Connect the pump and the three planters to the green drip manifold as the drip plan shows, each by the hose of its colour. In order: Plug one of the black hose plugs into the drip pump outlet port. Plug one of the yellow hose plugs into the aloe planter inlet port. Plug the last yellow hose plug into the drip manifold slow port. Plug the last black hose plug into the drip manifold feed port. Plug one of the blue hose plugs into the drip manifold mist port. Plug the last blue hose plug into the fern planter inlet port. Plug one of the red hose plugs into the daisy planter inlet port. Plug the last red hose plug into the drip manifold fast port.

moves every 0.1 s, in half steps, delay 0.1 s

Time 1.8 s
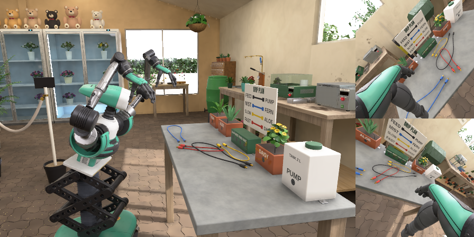C511 R454536553500600500599500486096t515488623i521606624m504606625r487607622l472604602e401546501 L478525652500600500401500515096t515512623i521394624m504394625r487393622l472396602e436540710

hold
R498494501 L498494501
R494482501e501486502 L494482501e494484501
R492466501499500498500e496472502 L492466501499500498500e492468501
R492452501e494458501 L489452500e492456501
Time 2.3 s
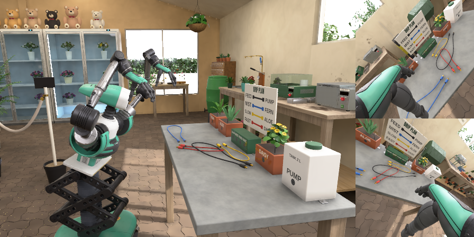C511 R453532553500600500599500486096t515488623i521606624m504606625r487607622l472604602e401543502 L477522652501600500401501515096t515512623i521394624m504394625r487393622l472396602e435537710

R492448501499500498500e497454503 L492446501e497452497
R497444499e495450504 L498442501e497450493
R502448499e493450505 L502448499500500500500e497452493
R502454499e495454504 L502456499e497456497
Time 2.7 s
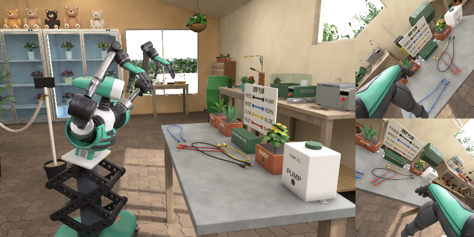C511 R452520553501600500599499486096t515488623i521606624m504606625r487607622l472604602e400532503 L476510652501600500401501515096t515512623i521394624m504394625r487393622l472396602e434526708

R500456500e496458502 L500458500e496458500
R500456500e496458502 L500458500e496458500
R500454500e497456503 L500454500e494456496
R500460500e497460503 L502458499e495458498
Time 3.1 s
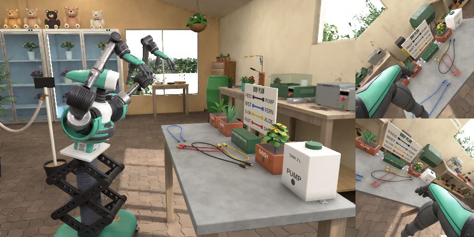C511 R452510553501600500599499486096t515488623i521606624m504606625r487607622l472604602e399523504 L476499652501600500401501515096t515512623i521394624m504394625r487393622l472396602e433517708

R502460499e497460503 L503460501e497460497
R504458500e497460503 L503458501e497460497
R503458501e498460505 L503458501e496458495
R502460499e497462503 L502462499e496460495
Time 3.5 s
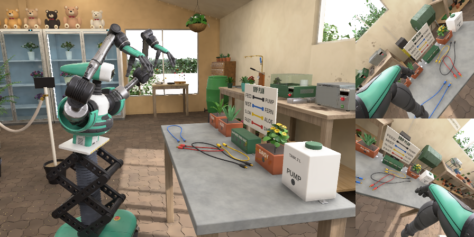C511 R453502553501600499599499486096t515488623i521606624m504606625r487607622l472604602e399515505 L477492652501600500401501515096t515512623i521394624m504394625r487393622l472396602e432509707

R504464498501500502500e497464503 L504464498e496462495
R504468498e499468503 L504468498501500502500e497464497
R504478500e497472499 L504478500e496470502
R504490500 L504490500e501484502
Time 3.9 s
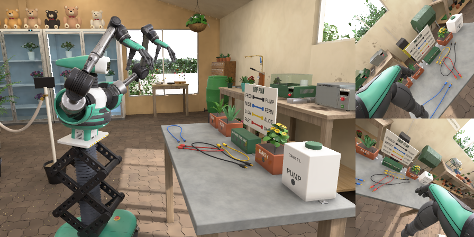C511 R453496553500600500599500486096t515488623i521606624m504606625r487607622l472604602e398508505 L477485652500600500401500516096t515512623i521394624m504394625r487393622l472396602e431501707

L504498500e501496502
hold
hold
hold
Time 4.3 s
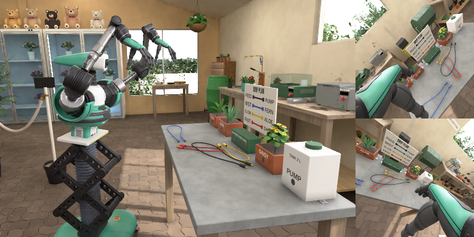C511 R454496553500600500599500486096t515488623i521606624m504606625r487607622l472604602e398507505 L478486652500600500401500515096t515512623i521394624m504394625r487393622l472396602e432501707

hold
B502498501
B506495505
R501498497501500502500 B512490509
